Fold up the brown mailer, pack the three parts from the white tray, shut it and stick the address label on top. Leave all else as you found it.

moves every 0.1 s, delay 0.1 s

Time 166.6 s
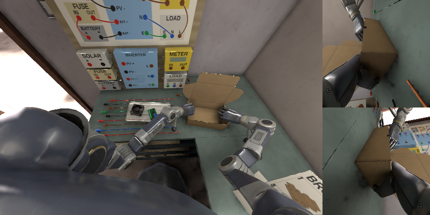C555 R606661345506572569404485524006t509536622i520554623m504558623r488559621l471561609e573623260 L548661356519571568402516511005t509465623i521446623m504443623r488441622l472438609e458633276 E520555

R496496496l501498500 L499497493
R492497491t506515495 L495497489
R488497486i500498499 L491498485
R487498486t503512496 L491499485t504487496i500503499r500502499l500502500
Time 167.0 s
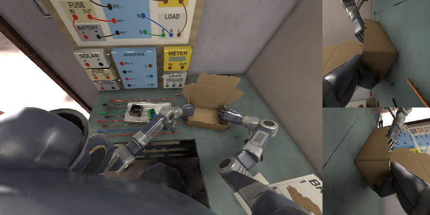C555 R602660340504571570404484522006t511535623i520554623m504558623r488559621l472561610e568626253 L544660351520571567402516513006t510465623i521446623m504442623r488441622l472439609e453633267 E520555

R491500492t501504499i500499500r500499500l500499500 L495500491t501496499i500501500r500501500l500501500
Rt500499500i500501500m500501500r500501500l500501500 L499500497t500501500i500499500m500499500r500499500l500499500
Rt500498500i500503500m500503500r500503500l500503500 Lt500502500i500497500m500497500r500497500l500497500
Rt500498500i500504500m500504500r500504500 Lt500502499i500496500m500496500r500496500
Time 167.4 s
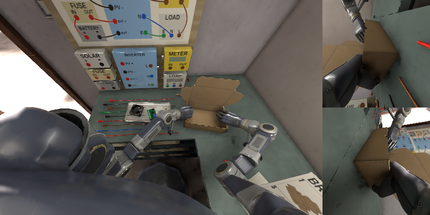C555 R600660338504570571404484521008t511533623i520555623m504558623r488559621l473561610e567627252 L543660349521570568402516514008t510467624i521446623m504443623r488441622l473439610e453633265 E520555

Rt500497499i500505500m500505500r500505500l500505500 Lt500502499i500495500m500495500r500495500l499495500
Rt502494500i500509501m500507501r500508500l500508500 Lt502507500i500491501m500492501r500491500l500492500
Rt503493501i500509502m500506502l500508499 L499500499t504507501i500490502m500493502l500492500
Rt503495502i501508502m500505502 Lt504505501i500492502m500494502
